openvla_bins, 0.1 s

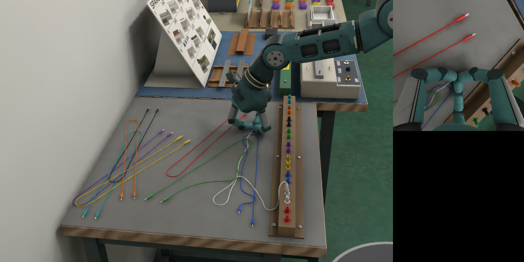R 153 -7 1248, 17 70 69, 99 -13 -11, 4, tips 0 -12 136, 8 5 135, -8 4 137. Base. Camera 677, -6 -84 -54

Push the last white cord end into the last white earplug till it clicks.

128 128 128 128 128 128 5 128 128 128 127 128 129 128 128 128 128 128 128
